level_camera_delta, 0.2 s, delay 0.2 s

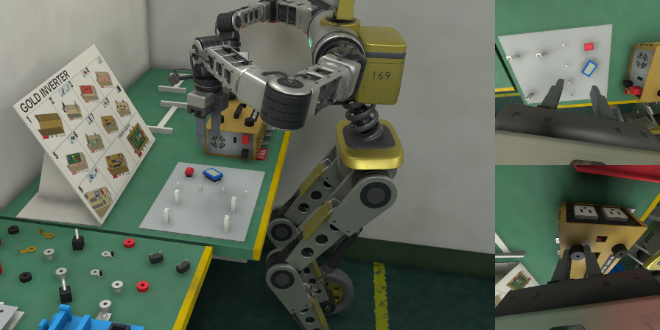R -31 614 1577, 6 92 -39, 99 0 15, 25. L -74 573 1192, 0 100 0, 47 0 88, 50. Base. Camera 710, 2 48 88, 100 -3 0

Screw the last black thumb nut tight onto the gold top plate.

R500501500500500500513 L500500500 B500500500
